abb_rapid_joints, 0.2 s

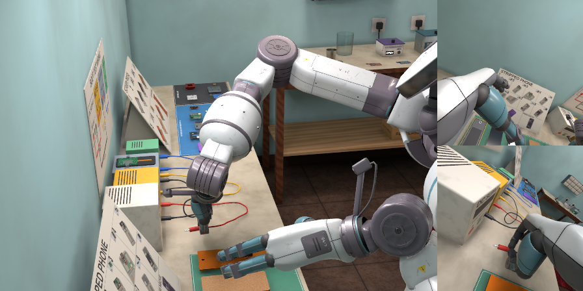R joints 143 16 -116 99 90 -101 156, 724 -37 48, -1 -1 -100, 19 -98 0, 0, tips 23 47 133, 28 65 136, 9 55 85. L joints 22 60 57 142 76 -80 88, 530 411 321, 52 -63 -57, -77 -64 0, 119, tips 21 14 152, 30 -130 154, 6 -130 154. Torso joints 285. Base. Camera 466 1207 891, 15 -89 -42, -99 -15 -3
T_ROB_R: MoveAbsJ [143.1,16.4,-116.4,98.9,89.8,-101.4,156.2], vmax, fine, tool0;
T_ROB_R: g_MoveTo 0.0;
T_ROB_R: Set_thumb [22.8,46.7,133.4];
T_ROB_R: Set_index [27.7,65.4,135.7];
T_ROB_R: Set_middle [8.8,54.5,85.0];
T_ROB_L: MoveAbsJ [22.2,60.3,56.9,141.7,75.5,-79.7,88.0], vmax, fine, tool0;
T_ROB_L: g_MoveTo 119.0;
T_ROB_L: Set_thumb [21.4,13.5,151.9];
T_ROB_L: Set_index [29.9,-129.6,153.6];
T_ROB_L: Set_middle [5.8,-130.1,154.5];
Set_torso [284.7];
Set_base [0.0,0.0,0.0];

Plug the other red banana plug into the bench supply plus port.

T_ROB_R: MoveAbsJ [142.9,16.3,-116.4,98.7,89.4,-101.1,156.1], vmax, fine, tool0;
T_ROB_R: Set_thumb [24.8,52.7,130.4];
T_ROB_R: Set_index [28.7,60.4,132.7];
T_ROB_R: Set_middle [8.8,54.5,84.0];
T_ROB_L: MoveAbsJ [22.2,60.2,57.0,141.6,75.6,-79.7,87.9], vmax, fine, tool0;
T_ROB_L: Set_thumb [21.3,13.5,151.9];
Set_base [-0.1,-0.1,0.0];
